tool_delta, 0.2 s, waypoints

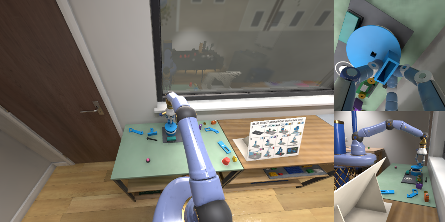R 31 698 660, 2 100 -2, -6 2 100, 13, tips 0 -20 150, 6 9 146, -6 9 146. Base. Camera 1622, 0 66 75, 100 0 0

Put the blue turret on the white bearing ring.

R499501505502501499487t500526487i490486491m509487493 B500500500
